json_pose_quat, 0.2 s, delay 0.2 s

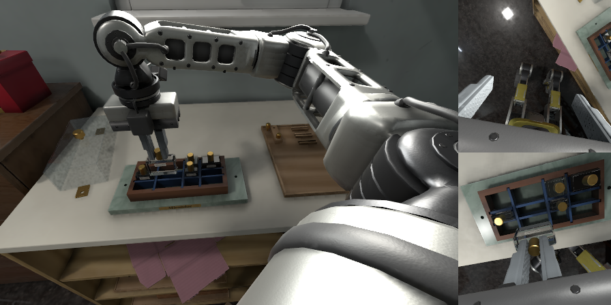R 418 -179 150, 0 0 -100, -65 -76 0, 15. L 360 99 379, 0 0 -100, 0 -100 0, 110. Base. Head -46 42. Camera 98 -60 427, 52 -53 -67, -72 -70 0
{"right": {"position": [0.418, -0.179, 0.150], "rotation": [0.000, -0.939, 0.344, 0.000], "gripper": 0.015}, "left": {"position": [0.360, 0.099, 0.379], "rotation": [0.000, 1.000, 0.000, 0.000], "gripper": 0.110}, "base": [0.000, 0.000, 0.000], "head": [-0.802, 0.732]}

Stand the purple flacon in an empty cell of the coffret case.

{"right": {"position": [0.417, -0.180, 0.118], "gripper": 0.000}, "head": [-0.800, 0.732]}
